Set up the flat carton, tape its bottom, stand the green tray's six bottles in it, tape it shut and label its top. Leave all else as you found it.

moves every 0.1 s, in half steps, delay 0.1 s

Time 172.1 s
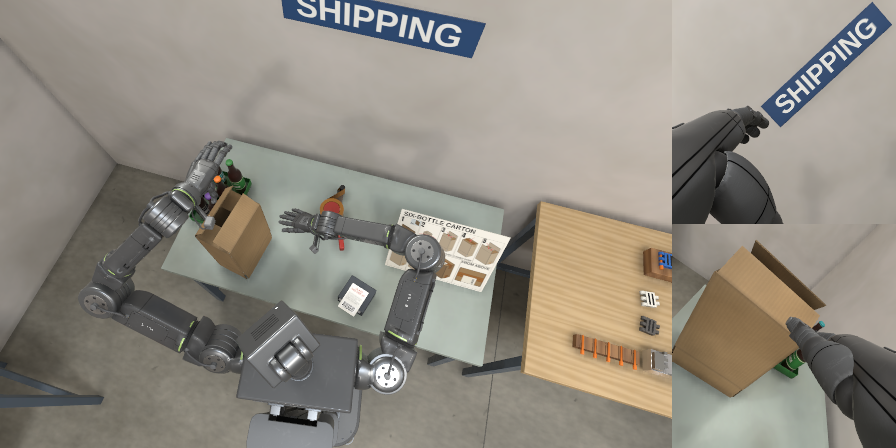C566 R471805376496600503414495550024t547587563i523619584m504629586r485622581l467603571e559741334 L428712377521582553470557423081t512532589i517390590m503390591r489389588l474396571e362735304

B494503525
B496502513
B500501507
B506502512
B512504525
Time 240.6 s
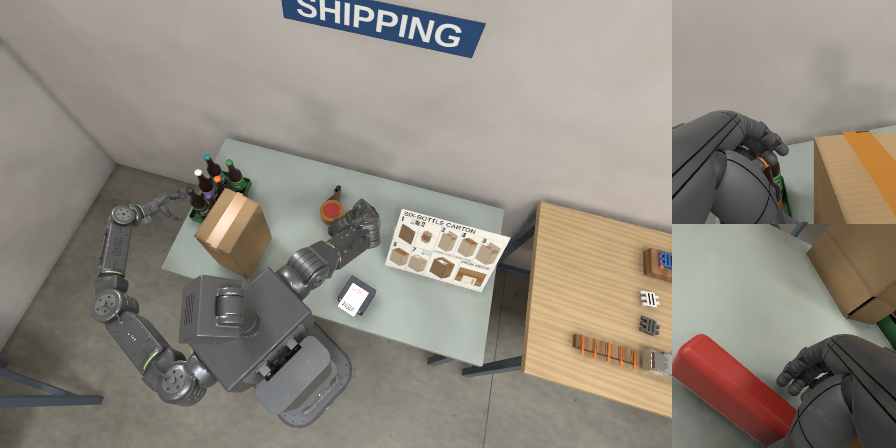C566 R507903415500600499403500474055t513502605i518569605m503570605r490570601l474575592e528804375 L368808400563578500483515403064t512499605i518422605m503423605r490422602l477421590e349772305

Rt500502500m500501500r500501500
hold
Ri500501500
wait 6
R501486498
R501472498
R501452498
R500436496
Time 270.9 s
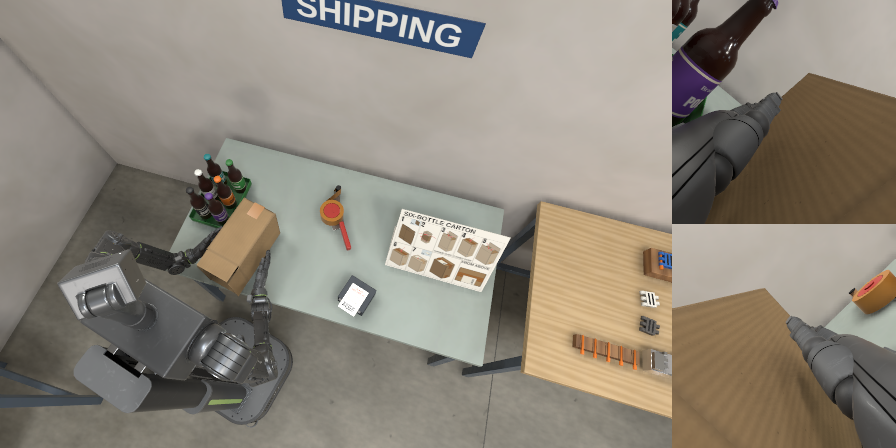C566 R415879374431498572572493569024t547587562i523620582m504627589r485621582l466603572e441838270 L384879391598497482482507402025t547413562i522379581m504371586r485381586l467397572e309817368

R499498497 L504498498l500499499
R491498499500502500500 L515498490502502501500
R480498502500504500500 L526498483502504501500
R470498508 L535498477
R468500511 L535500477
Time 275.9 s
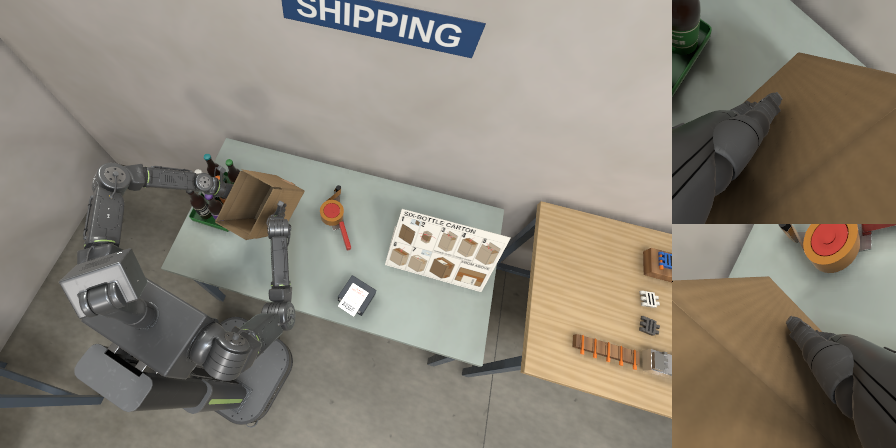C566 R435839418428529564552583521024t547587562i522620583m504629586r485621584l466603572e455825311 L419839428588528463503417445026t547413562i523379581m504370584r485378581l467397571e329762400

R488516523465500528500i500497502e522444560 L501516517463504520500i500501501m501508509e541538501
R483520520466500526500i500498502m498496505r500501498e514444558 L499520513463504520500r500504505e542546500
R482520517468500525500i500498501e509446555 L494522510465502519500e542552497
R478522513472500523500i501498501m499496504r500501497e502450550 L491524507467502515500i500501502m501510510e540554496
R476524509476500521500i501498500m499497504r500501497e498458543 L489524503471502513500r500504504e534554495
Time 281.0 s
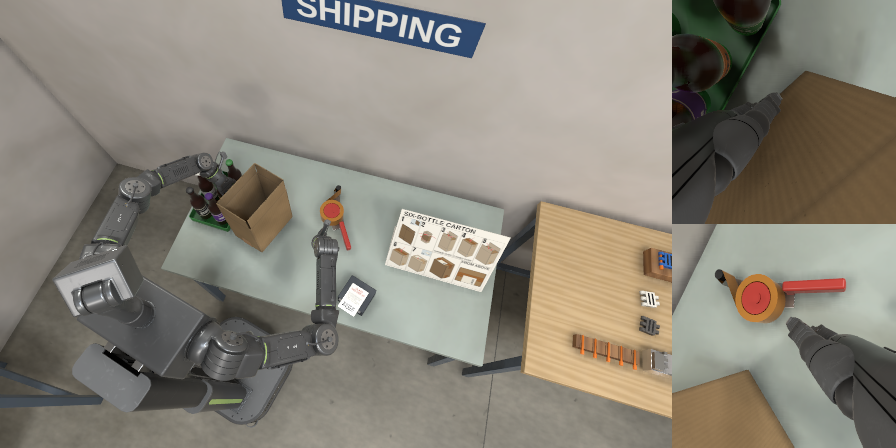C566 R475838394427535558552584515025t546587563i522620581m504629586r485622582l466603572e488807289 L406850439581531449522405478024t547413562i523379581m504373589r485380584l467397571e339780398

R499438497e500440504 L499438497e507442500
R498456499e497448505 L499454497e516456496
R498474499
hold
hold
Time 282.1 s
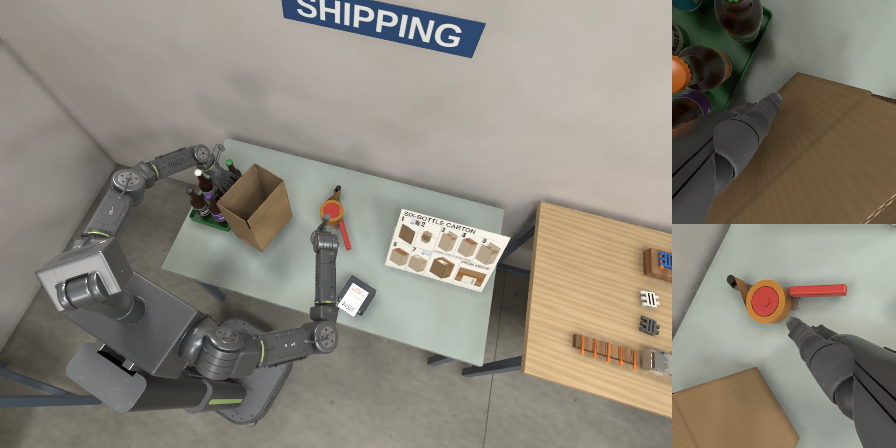C566 R475828394427535558552584515025t546587563i522620581m504629586r485622582l466603572e488796289 L407838439578534447522406472024t547413562i523379581m504373588r485380584l467397571e339768398

L517430522544546508500
L515430521545552506500
L508436519544554505500r500498497
L501444517542556504500
L494452513538558502500
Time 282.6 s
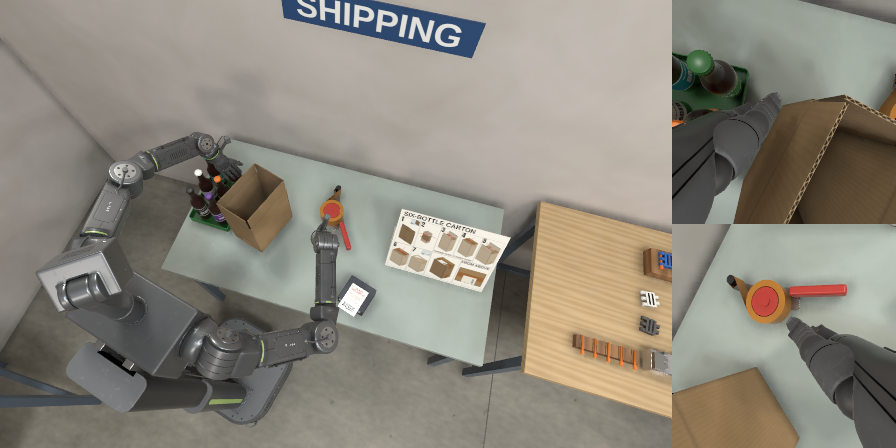C566 R475828394426535558552584515025t546587563i522620581m504629586r485622582l466603572e488796289 L409827443558553438512419442025t547413562i523379581m504373588r486380585l467397571e341759400

L487458511538560499500
R499498497 L480466506536562498500e497478505
L472474504536562498500e486480503
L465484500533562499500e481482500
L463490496532562498500m500498497
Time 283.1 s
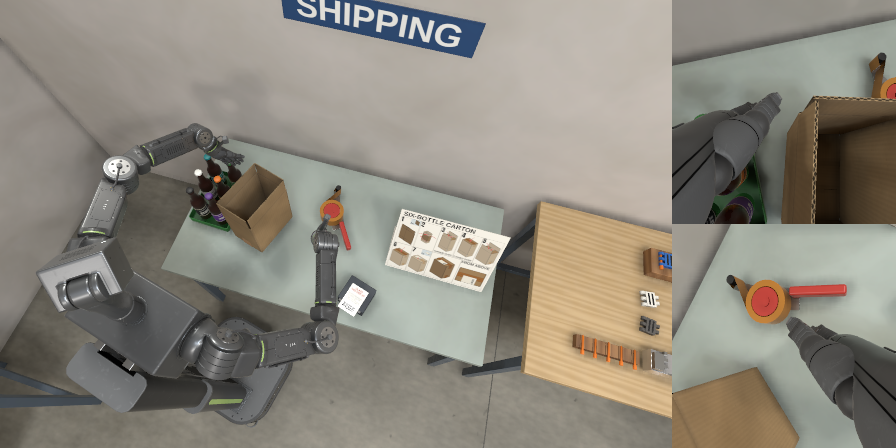C566 R475828394426535558552584515025t546587563i522620581m504629586r485622582l466603572e488796289 L406821446535567435488434426025t547413562i523379581m504373588r486380585l467397571e340754401

L456498492530562497500
L452506490531564495500
L447514487529564494500
L442520484529564494500
L440526480529564494500m500498497
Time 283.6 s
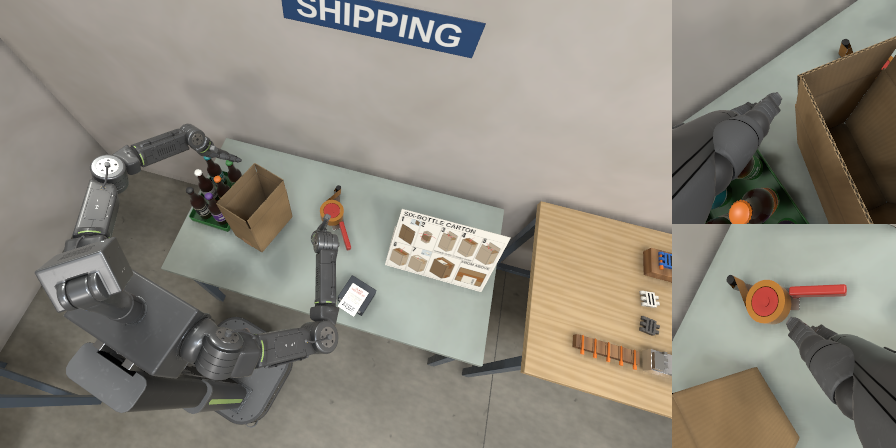C566 R475828394426535558552584515025t546587563i522620581m504629586r485622582l466603572e488795289 L396822445508581442452452426024t547413562i523379581m504373588r486380585l467397571e333752400

L439530477531562495500
L441536474531562495500e446512489
L440540471534562495500e444510488
L443544470534562495500
L442546468535560496500
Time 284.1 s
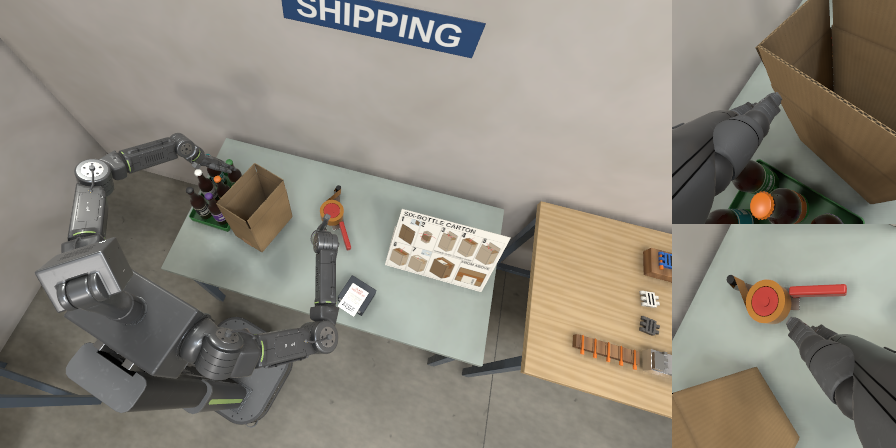C566 R475828394426535558552584515025t546587563i522620581m504629586r485622582l466603572e488795289 L384829441491592461423468444024t547413562i523379581m504374589r486380585l467397571e321754398

L445548467537560497500
L451548466537556497500
L460542469533550496500
L469536474527538498500
L481522481518524497500
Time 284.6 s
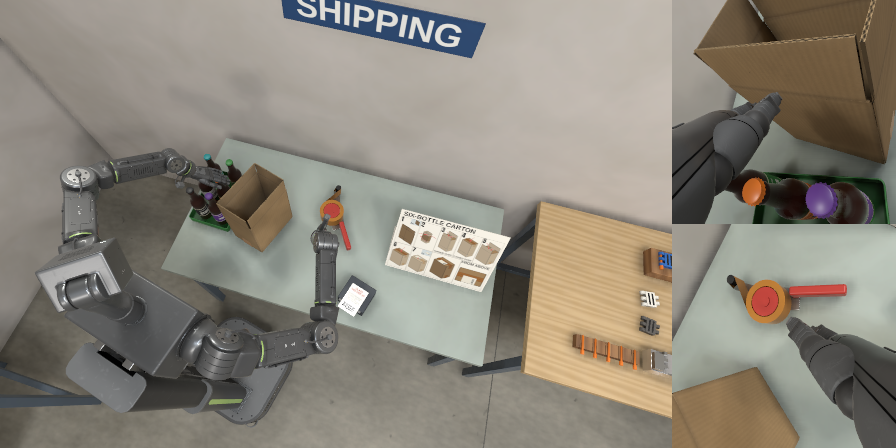C566 R475828394426535558552584515025t546587563i522620581m504629586r485622582l466603572e488796289 L375837437483598486407480468024t547413562i523379581m504374589r486380584l467397571e310757394

L490512489
hold
L499500497502502501500
hold
hold
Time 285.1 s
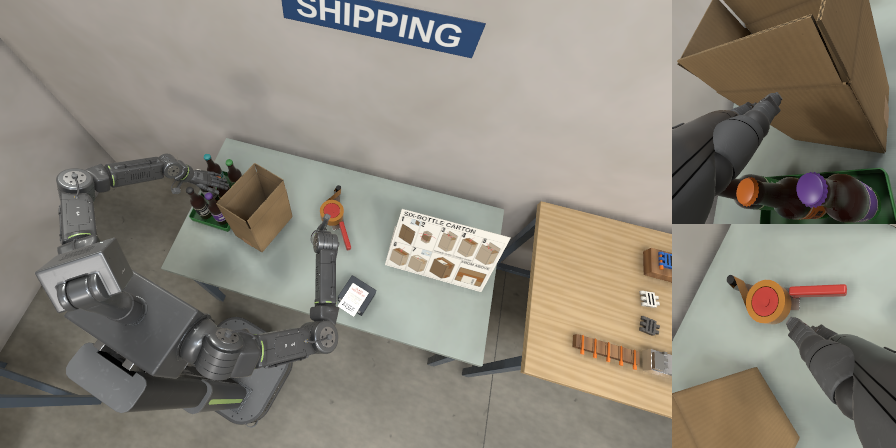C566 R475828394427535558552584515025t546587563i522620581m504629586r485622582l466603572e488796289 L373840436484599496404483477024t547413562i523379581m504374589r486380584l467397571e307758392

hold
Lm500501500r500499499
Lt509506504i500504505m500502501
Lt519527518i499512512m501507506r501522514l500507507
Lt511552532i498524519m501518510r503563514l504533516
Lt482572538i498525517m501528511r505582483l512562503
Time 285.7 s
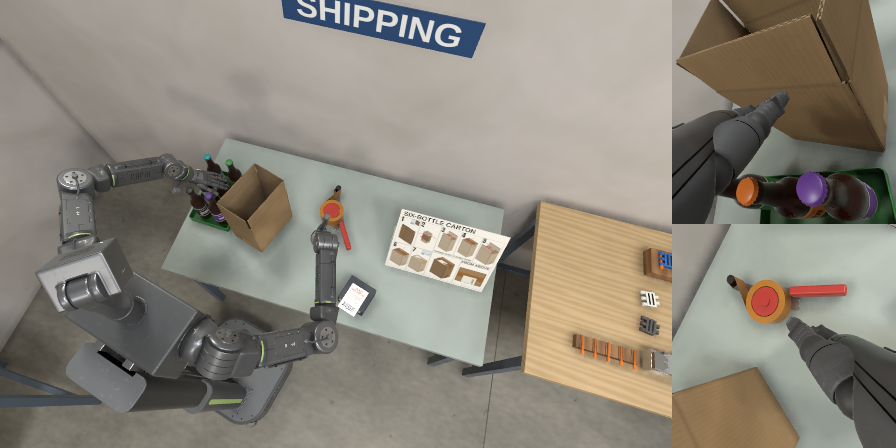C566 R475828394427535558552584515025t546587563i522620581m504629586r485622582l466603572e488796289 L373840436483598496404483477027t557420567i522384586m504379594r486384588l467398573e307758392

Lt451573525i499516510m501527507r505560458l514561474
Lt455548511i499510505r503525462l507536464
Lt472526499
Lt490510497r500501494
Lt495498500i500504501m500503500r500499496l501500497
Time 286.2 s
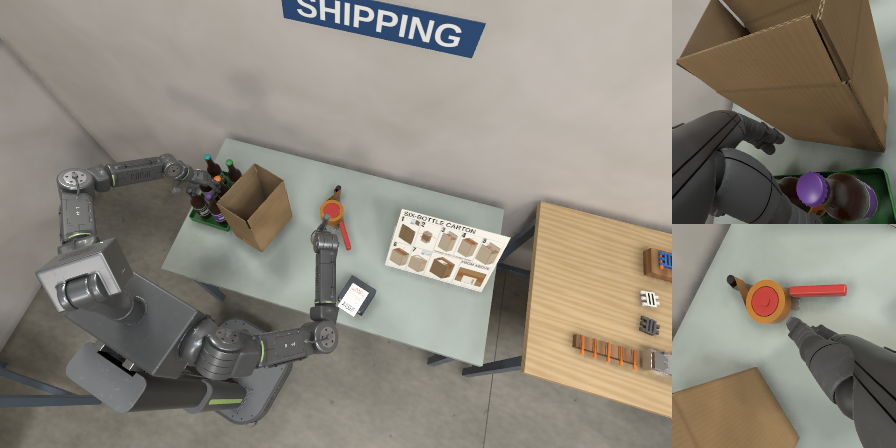C566 R475828394427535558552584515025t546587563i522620581m504629586r485622582l466603572e488796289 L373840436483598496404483477081t517506605i520410604m505410605r492467559l481468553e307758392

L500506496t497490501i500508501m500508500
L500516496t498485501i500513501m500512500
L501528494t500488500i500513500m500512500
L501538494t500490500i500512500m500512500
L501544494t500496500i500502500m500504500
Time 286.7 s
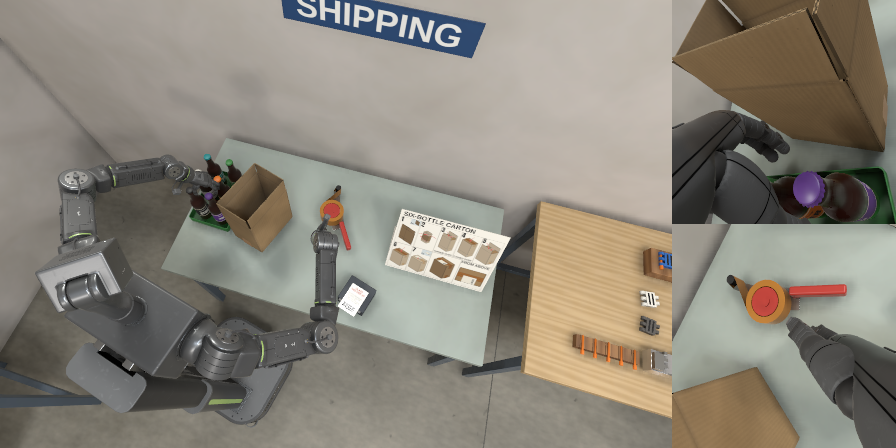C566 R475828394427535558552584515025t546587563i522620581m504629586r485622582l466603572e488796289 L373842435483598496404482477060t513495605i520424605m505422605r492466555l482468550e307759392

L500544496t501480498i499510500m500511499r500500498l500499499
L499538497t500498500i500503500m500504500r500501500l500499500
L499530497t500490498i500506499m500506499r500500499
L499518497t500508500i501498500m500499500r500500501l500500501e514506504
Lt500506500
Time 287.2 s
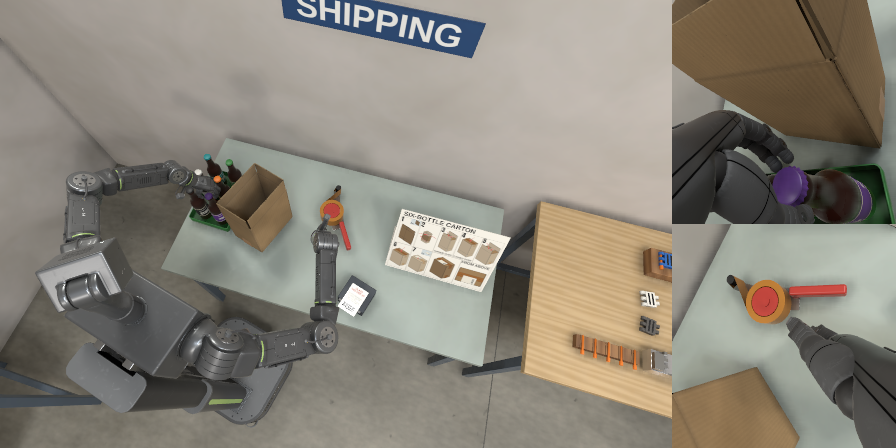C566 R475828394427535558552584515025t546587563i522620581m504629586r485622582l466603572e488796289 L373850435483598496404483477038t513484604i520434605m505433605r492466555l482467550e310763393

Lm500498501
hold
hold
hold
Lt500494500i500506500m500506500
Lt500488500i500511500m500511500
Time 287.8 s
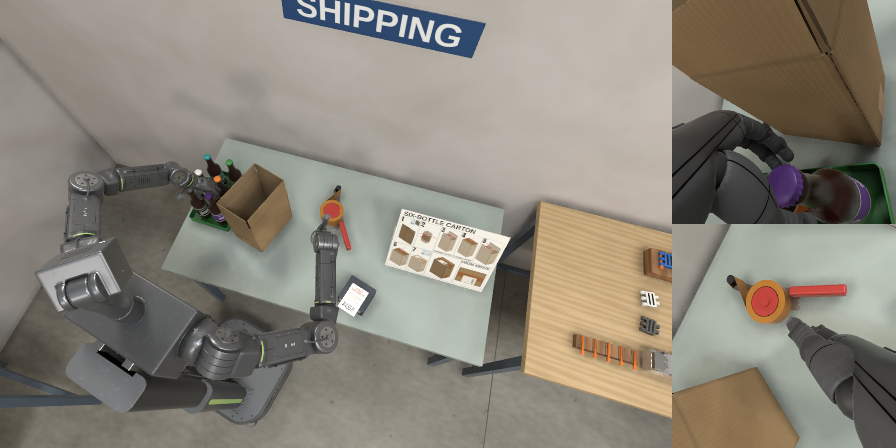C566 R475828394427535558552584515025t546587563i522620581m504629586r485622582l466603572e488795289 L373852435483598496404483477045t513489604i520432605m505432605r492466555l482467550e311763393

Lt500488500i500512500m500512500
Lt500498500i500502500m500502500
Lt501492498i499504499m500504498r500500499l501500499
Lt502482494i498508497m500508496r500500497l501500498
Lt502476491i498512496m500512495
Lt501481494i499509497m500510496l500500498
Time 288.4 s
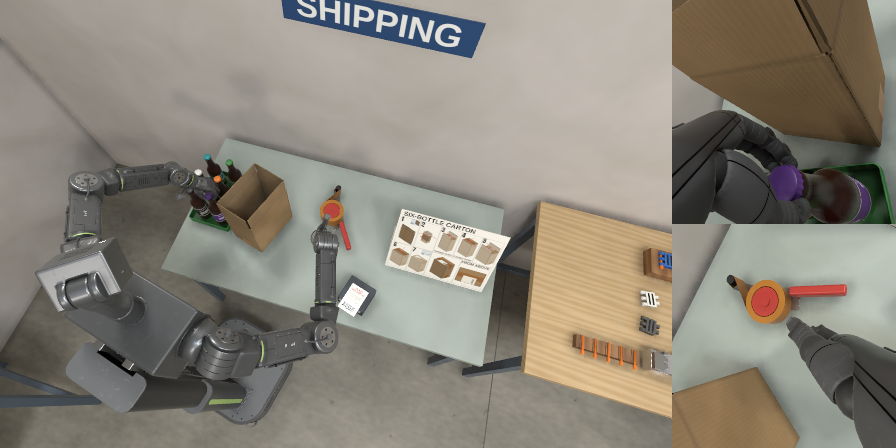C566 R475828394427535558552584515025t546587563i522620581m504629586r485622582l466603572e488795289 L373852435483598496404483477024t513478604i520442605m505441605r492466554l482467549e311763393

Lt501485496i499509498m500510497r500500498l500500498
Lr500500498
Li499508498r500500498l500500498
Lm500509497r500500498
hold
Lt501484495r500500498l500499498
hold
L499492497
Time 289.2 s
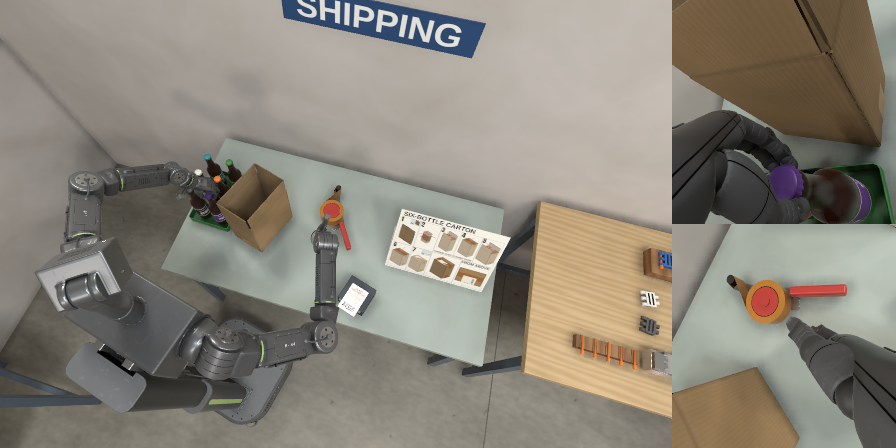C566 R475828394427535558552584515025t546587563i522620581m504629586r485622582l466603572e488795289 L373852435483598496404483477023t513478604i520443605m505442605r492466549l482466545e311763393

L499482497r500499499l500499499
L501462498
L501434498t501481494i499509498m499510497l500499499
L502404497t502479493i499510497m499511496r499499499
L500372496t502476491i498512496m500513495
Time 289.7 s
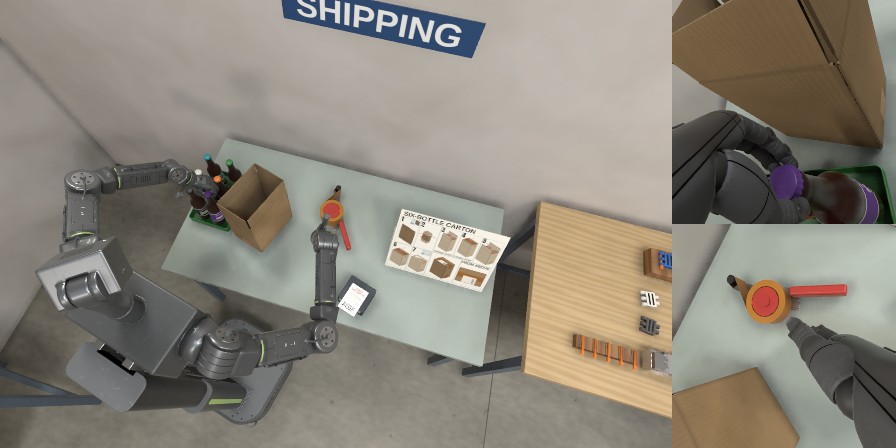C566 R475828394427535558552584515025t546587563i522620581m504629586r485622582l466603572e488795289 L373847435483598496404483477022t513477604i520443605m505442605r492466548l482465543e309761393

L500352496t502477491
L502340497t502475491i498513496m500514495r500499500e467438492
L502338497e473440491
L505336496e479444492
L513336494e486448492
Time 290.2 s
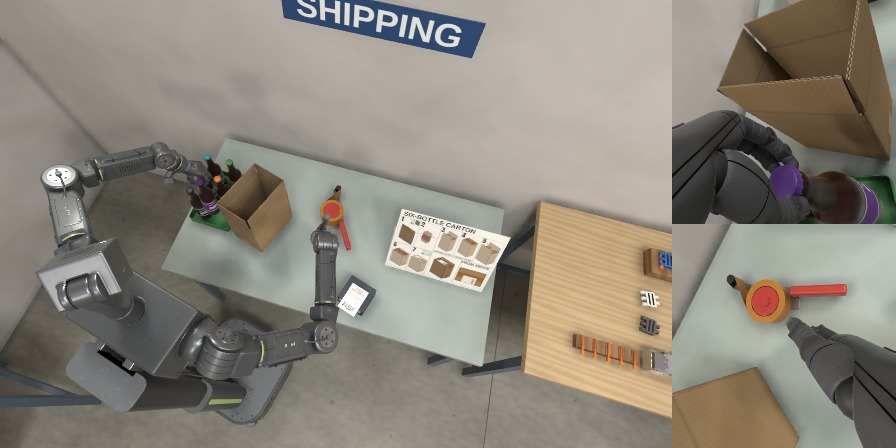C566 R475828394426535558552584515025t546587563i522620581m504629586r485622582l466603572e488796289 L373823435483599497404483477022t513477604i521444605m505442605r491464547l482464543e302751391

L521338492498498499500e498454499
L535340488498496499500e511450504
L547344484
L562350482499494502500
L576358478499492502500
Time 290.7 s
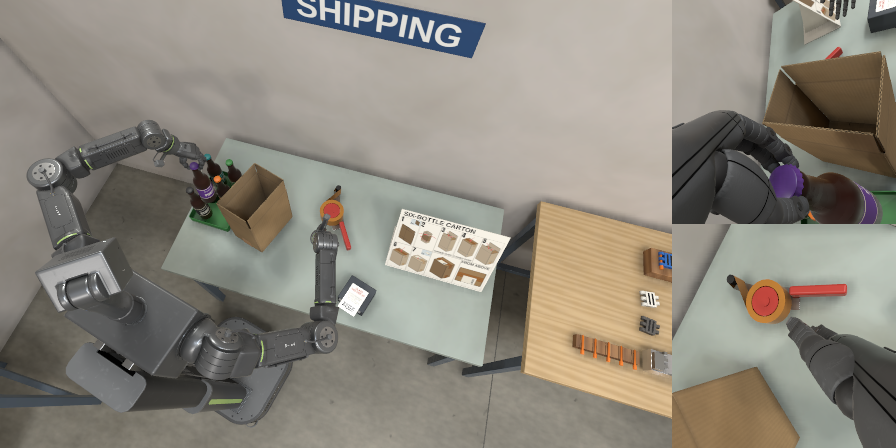C566 R475828394427535558552584515025t546587563i522620581m504629586r485622582l466603572e488796289 L378791434484599496404483475021t513477604i521444605m505442605r492464547l482464543e301741390

L590370475499492502500
L603380473500490500500
L616396467500488500500
L626412461500486500500e602446524
L632436451500482500500e605448519
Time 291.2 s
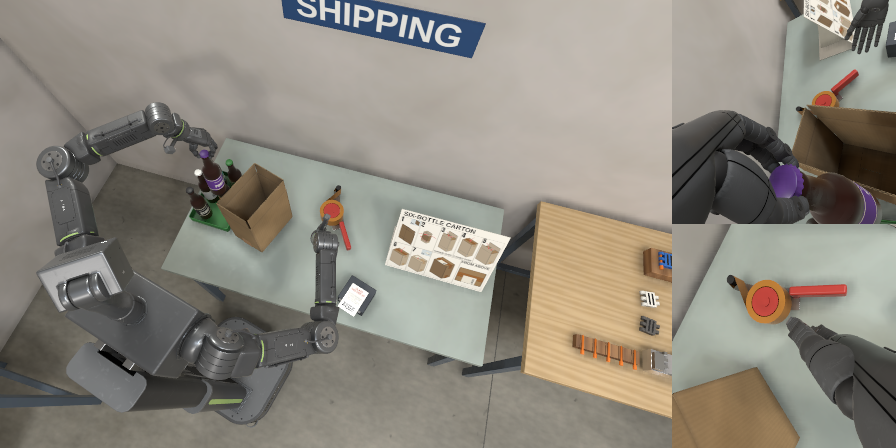C566 R475828394427535558552584515025t546587563i522620581m504629586r485622582l466603572e488796289 L396768430483598494406482469021t513477604i521444605m505442605r492464547l482464543e313732395

L633460438501478498500e606454515
L610480426503474499500e580464506
L569492420501476498500e547472500
L530496431501480498500
L505496454
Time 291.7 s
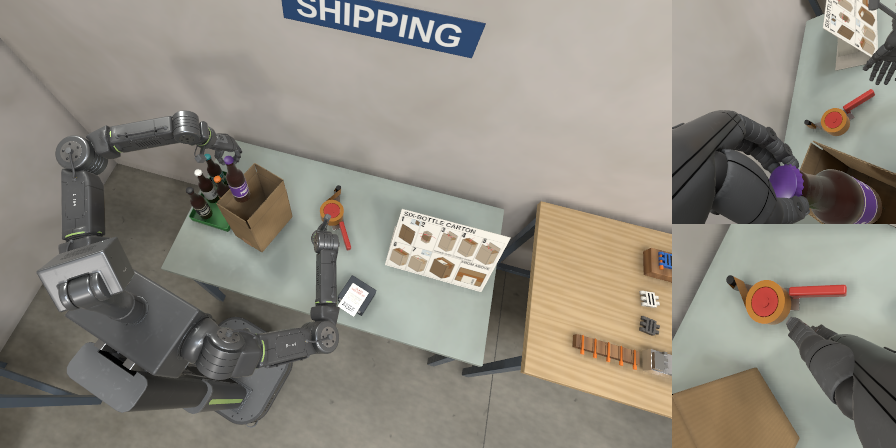C566 R476828394426535558552584515025t546587563i522620581m504629586r485622582l466603572e488795289 L418763419484598492412483456021t513477604i521444605m505442605r492464547l482464543e330723397

hold
hold
hold
hold
hold
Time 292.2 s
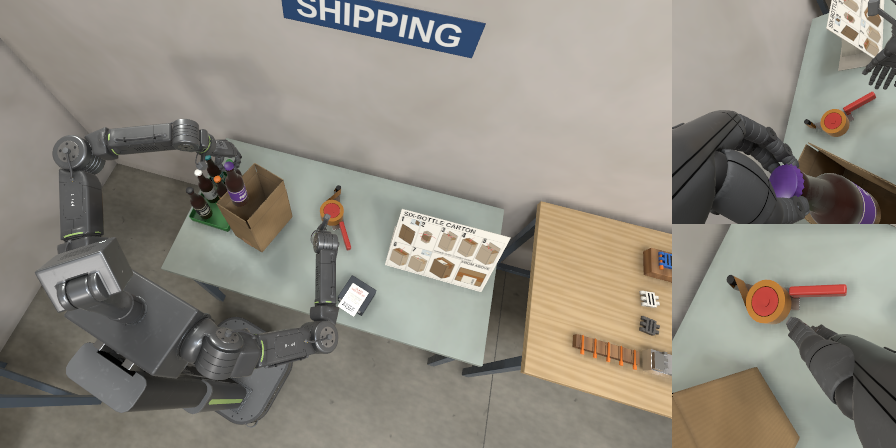C566 R475828394427535558552584515025t546587563i522620581m504629586r485622582l466603572e488795289 L418763415485599492414483453021t513477604i521444605m505442605r492464547l482464543e329722397

hold
hold
L496494495
L496494495
hold
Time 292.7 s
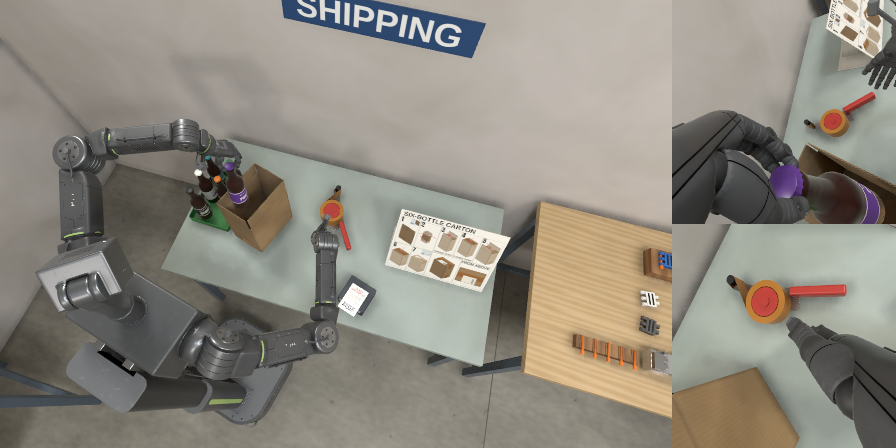C566 R475828394427535558552584515025t546587563i522620581m504629586r485622582l466603572e488795289 L418763415485599492414483453021t513477604i521444605m505442605r492464547l482464543e329722397

hold
hold
L502516497
L507540497
L511576497
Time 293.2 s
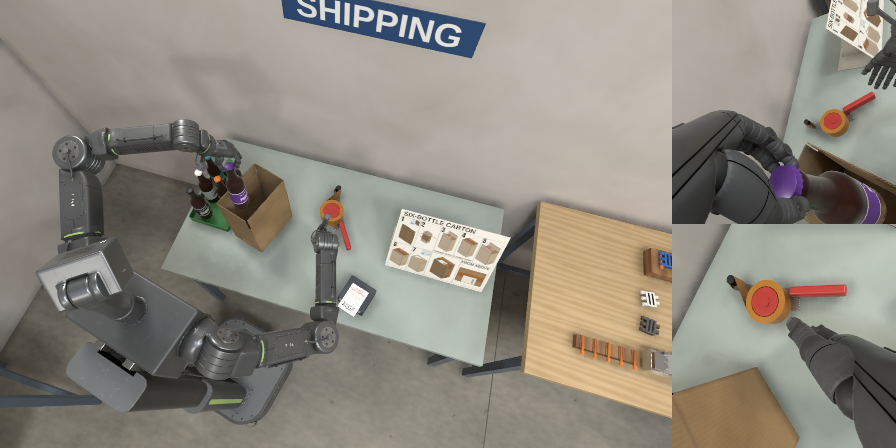C566 R475828394427535558552584515025t546587563i522620581m504629586r485622582l466603572e488795289 L418764415485599492414483453021t513477604i521444605m505442605r492464547l482464543e329722397

L515604498
L512620491e518546513
L508624486e516546512
L502624480500500500500
L499624478
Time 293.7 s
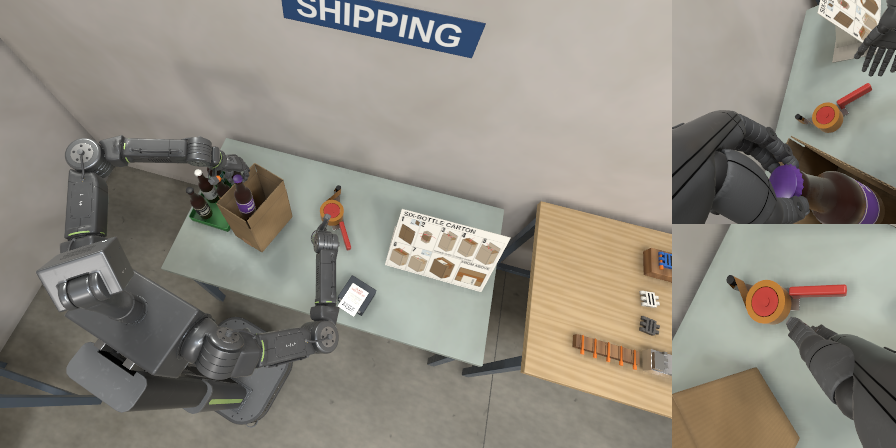C566 R476828394427535558552584515025t546587563i522620581m504629586r485622582l466603572e488796289 L420784414485599492414483453021t513477604i521444605m505442605r492464547l482464543e331729399

L496624479
L496624479
L496624484e517556506
L498624487e520556505
L498622492e524558503
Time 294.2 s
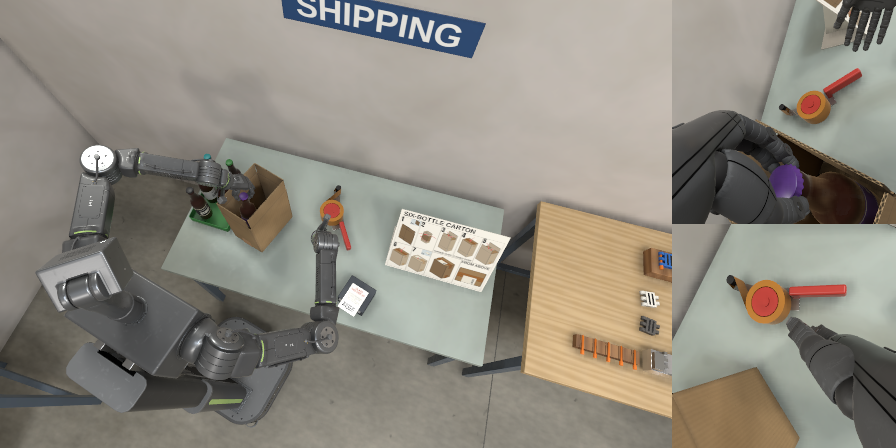C566 R475828394427535558552584515025t546587563i522620581m504629586r485622582l466603572e488795289 L420809411485598492414483453021t513477604i521444605m505442605r492464547l482464543e333740401

L499622495e525562501
L499624495e529566499
L498624496
L498618496
L498608496
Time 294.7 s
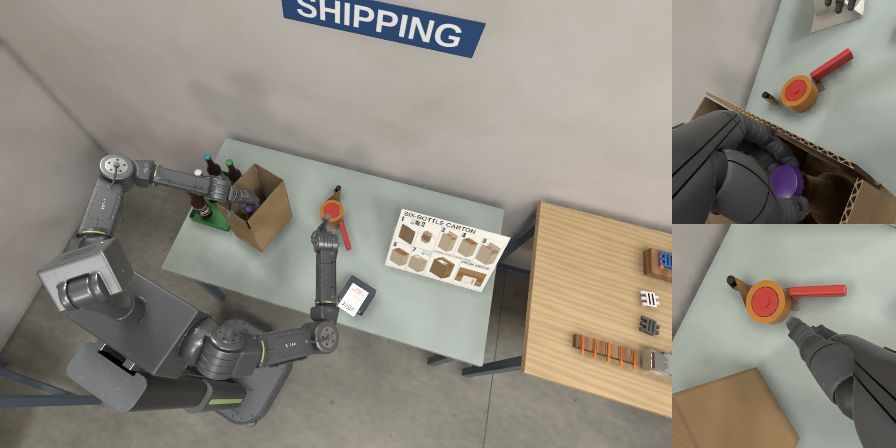C566 R475828394427535558552584515025t546587563i522620581m504629586r485622582l466603572e488796289 L420833411485598491414482453021t513477604i521444605m505442605r492464547l482464543e338752401

L498588496
L496566495t503475490i497513496m500515494
L492544493
L486528492
L484514488
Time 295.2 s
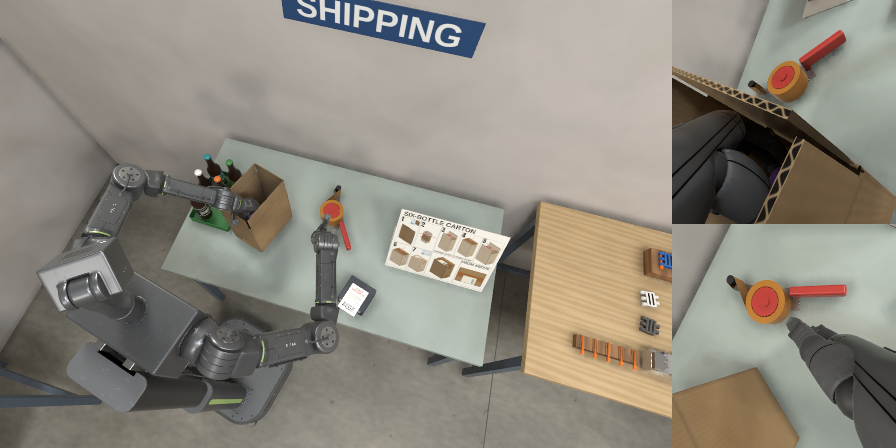C566 R475828394427535558552584515025t546587563i522620581m504629586r485622582l466603572e488796289 L420849410485598492414483453022t513477604i520443605m505442605r492464547l482464543e341762399

L486506489
L489500491
hold
hold
hold
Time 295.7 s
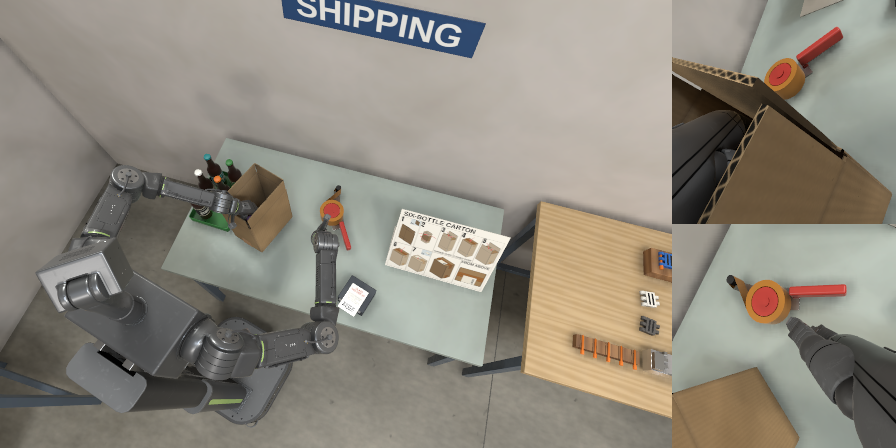C566 R475828394426535558552584515025t546587563i522620581m504629586r485622582l466603572e488796289 L418850409485599492414483453021t513477604i520444605m505442605r492464547l482464543e339764399

L498502496t502481494i498510498m500511496
Lt500493498i499503499m500504499
Lt500501500i500499500m500499500
Lt500501500i500498500
L498500499t500501500i500498500m500498500
Lt500501500i500497500m500497500
Lt500506500i500495500m500494500r500501501l500501501
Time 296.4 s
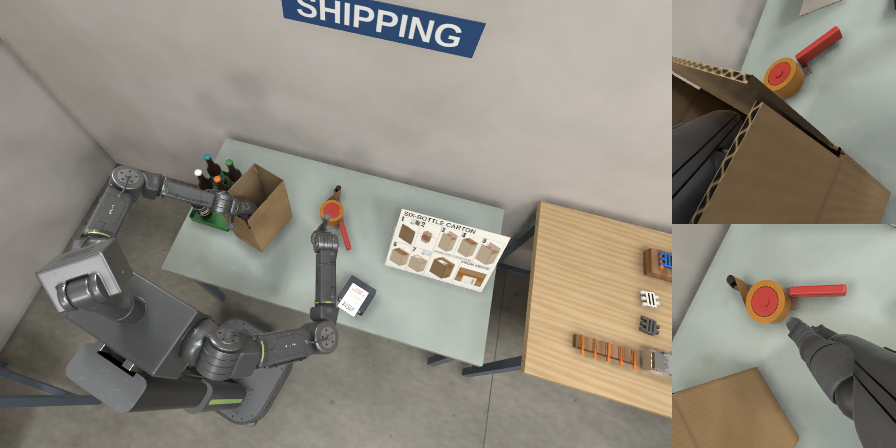C566 R475828394427535558552584515025t546587563i522620581m504629586r485622582l466603572e488796289 L418851409485599492414483453026t513480605i520442605m505441605r492464547l482464543e339764399

Lt500507500m500496500r500501504l500500502
Li500497500r500501503l500501503
Lt500503499m501500500r500501506l501502505
hold
Ll500500502
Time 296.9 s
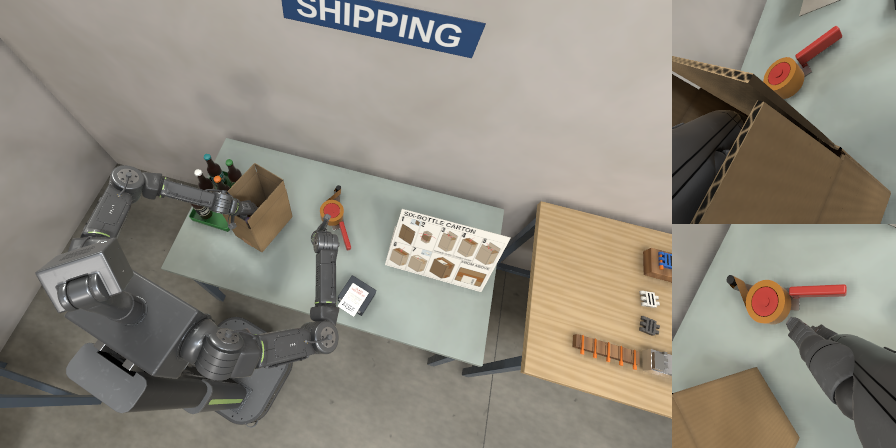C566 R475828394427535558552584515025t546587563i522620581m504629586r485622582l466603572e488796289 L418851409485599492414483453039t513488604i520436605m505436605r492466551l482466546e339764399

Lt500498500r500500502l500500501
Ll500500501
L499496497t500497501
L499488497
L499474497t500497500l500500501e504480505
L500452500
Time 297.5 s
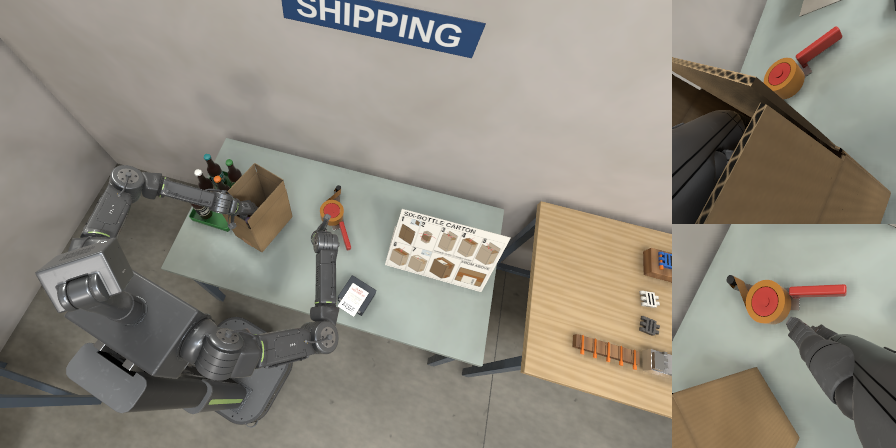C566 R475828394427535558552584515025t546587563i522620581m504629586r485622582l466603572e488796289 L418850409485599492414483453038t513487605i520436605m506436605r492466555l482467549e339764399

L501430503
L499402509t499498500
L499382513t499500500
L499366518t500501500
L499364518e481426505
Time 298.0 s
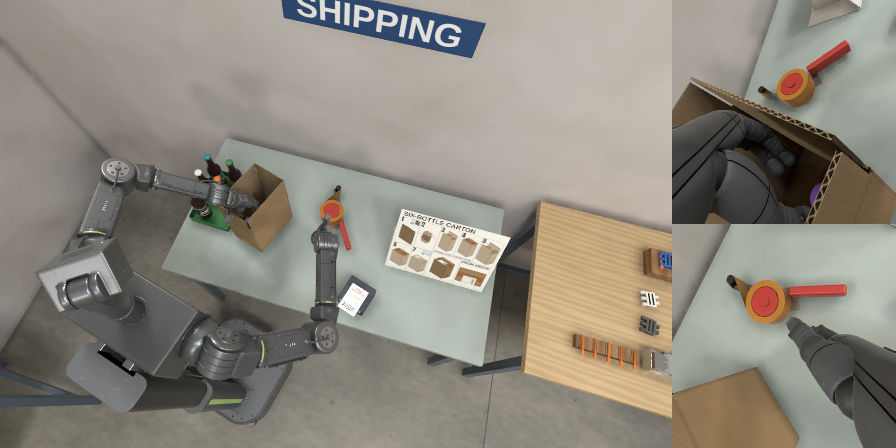C566 R475828394426535558552584515025t546587563i522620581m504629586r485622582l466603572e488796289 L418837410485599492414483452036t512484604i520436605m506436605r492466556l482467550e336756400

L500378516e486434503
L498402515e488448500
L485436526498502499500e480466498
L467464539499504497500
L442484565500508496500
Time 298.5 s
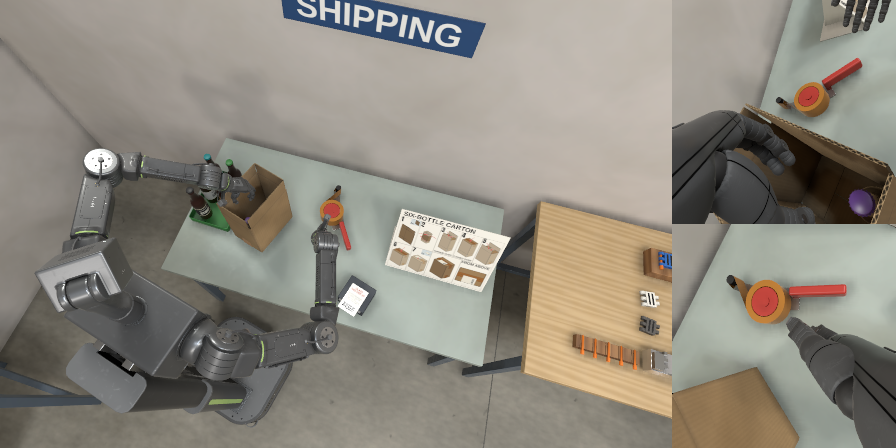C566 R475828394426535558552584515025t546587563i522620581m504629586r485622582l466603572e488795289 L418816414485599492414483453037t513485604i520436605m506436605r492466556l482467550e332744401

L422492586502512492500
L409498604506516494500
L406506609509518496500
L406520609512520500500e460518490
L409532609515520502500
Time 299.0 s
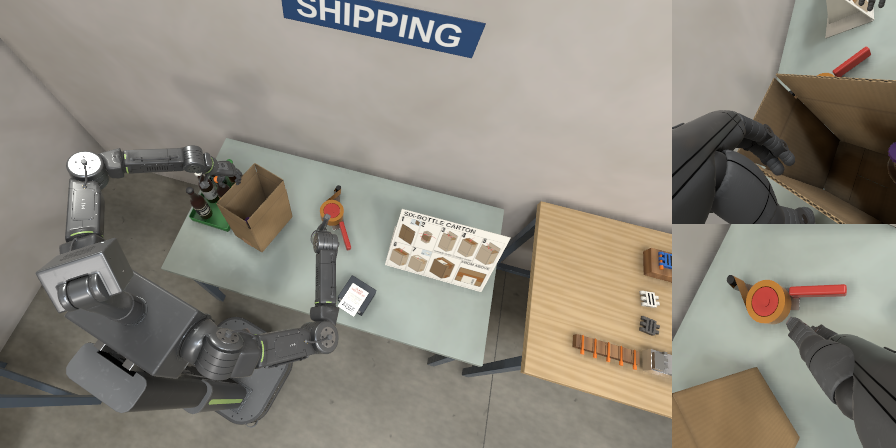C566 R475828394427535558552584515025t546587563i522620581m504629586r485622582l466603572e488796289 L403814432488599495409487461037t513485604i520436605m506436605r492466556l482467550e321745399

L411554601515522507500
L415572591515522509500
L420594575512520512500
L425608558510518511500
L440604538507514509500
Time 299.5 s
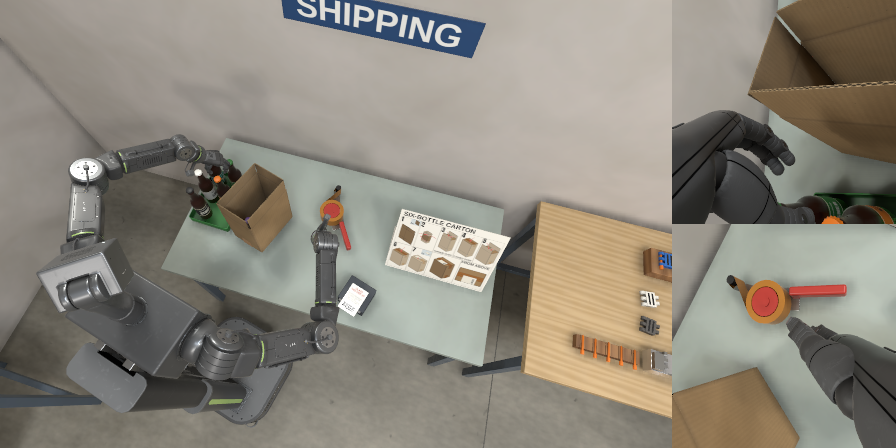C566 R475828394427535558552584515025t546587563i522620581m504629586r485622582l466603572e488796289 L386826450484599505405486472037t513485604i520436605m506436605r492466556l482467550e318752398

L453588523505510508500
L472558511e522530499
hold
hold
hold
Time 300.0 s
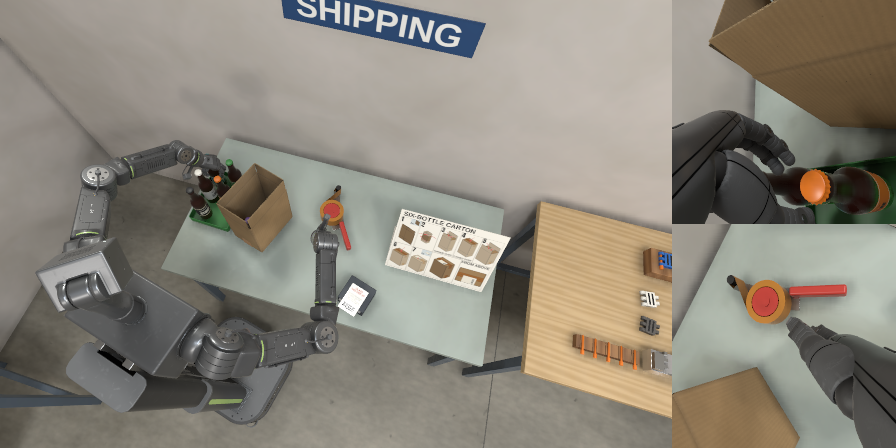C566 R475828394427535558552584515025t546587563i522620581m504629586r485622582l466603572e488796289 L379840455481598508404483477037t513485604i520436605m506436605r492466556l482467550e321761397

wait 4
L501498498
hold
hold
hold
L502506497t500503500i500497500m500497500
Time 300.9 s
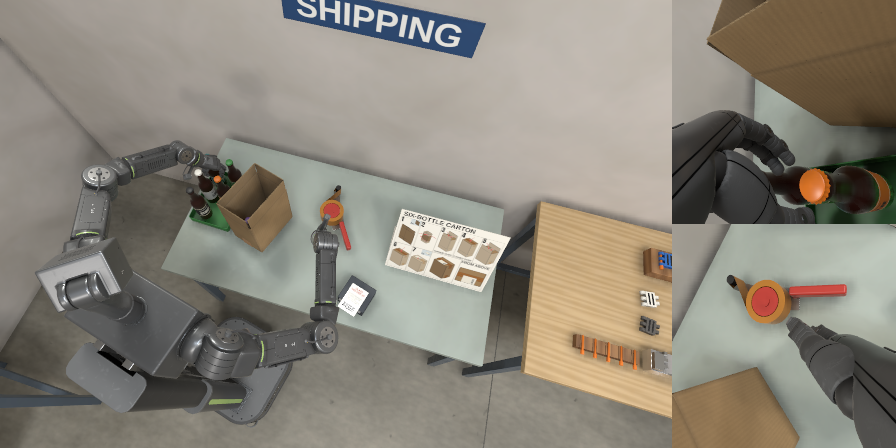C566 R475828394427535558552584515025t546587563i522620581m504629586r485622582l466603572e488796289 L379840455480598508404483477037t513485604i520436605m506436605r492466556l482467550e322761397

L500516496t500504500i500495500m500495500
L500530496t500504500
L502540497
L502544497
L500544496
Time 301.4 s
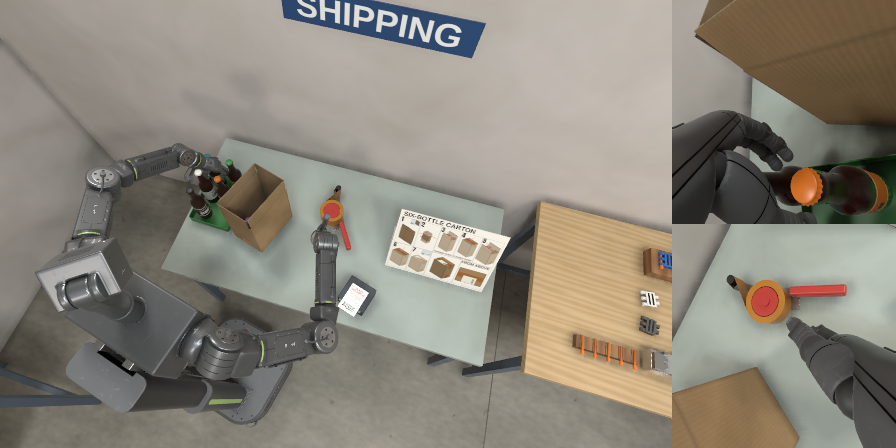C566 R475828394427535558552584515025t546587563i522620581m504629586r485622582l466603572e488796289 L380845455481598508404483477046t513489604i520432605m506431605r492466556l482467550e323763397

L500536496
L500528496
L500518496
hold
hold
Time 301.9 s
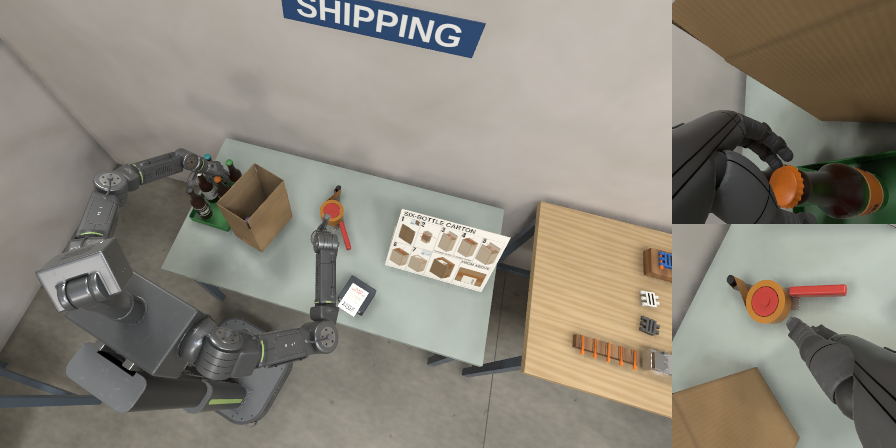C566 R475828394427535558552584515025t546587563i522620581m504629586r485622582l466603572e488796289 L380851455481598508404483477046t513490604i520431605m506431605r492466556l482467550e326768396

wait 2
Lt500496500i500503500m500503500
Lt500491500i500508500m500509500
Lt500487500i500512500m500512500
Lt500489500i500512500m500512500
Lt500495499i500502500m500503499l501500499
